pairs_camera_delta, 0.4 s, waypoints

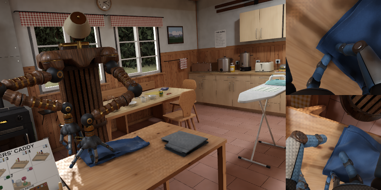R -495 366 1475, 10 98 19, 97 -14 19, 50, tips 0 -35 179, 146 0 158, 0 35 179, -146 0 157. L -321 432 1362, 10 98 20, -56 -11 82, 22, tips 0 21 179, 146 0 157, 0 -21 179, -146 0 157. Base. Camera 1481, -10 -98 -20

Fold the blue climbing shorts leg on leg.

R: grip=-1 index index_x=+0 index_y=+0 index_z=+0 middle middle_x=+0 middle_y=+0 middle_z=+0 ring ring_x=+0 ring_y=+0 ring_z=+0 | L: position x=+2 y=+0 z=-3 grip=-15 thumb thumb_x=+0 thumb_y=-8 thumb_z=+0 index index_x=+0 index_y=+0 index_z=+0 middle middle_x=+0 middle_y=+9 middle_z=+0 ring ring_x=+0 ring_y=+0 ring_z=+0 | base forward=+0 left=+0 turn_left=+0.0
